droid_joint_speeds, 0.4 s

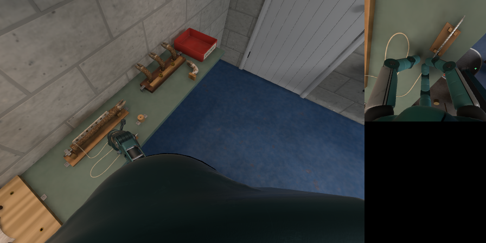R joints -24 9 81 17 -43 157, 476 206 19, 11 9 -99, -77 -63 -14, 10, tips 0 -22 152, 8 4 152, -8 4 152. Torso joints 794. Base. Head -15 61. Camera 93 -17 851, 47 -12 -87, -25 -97 0

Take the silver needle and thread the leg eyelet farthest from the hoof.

[0.07, 0.02, -0.02, 0.06, -0.03, -0.09, 0.94, 0.000, 0.000, 0.000, 0.000, 0.000, 0.000, 0.000, 0.000, 0.000, 0.000, 0.000, 0.000, 0.000, 0.00, 0.00]
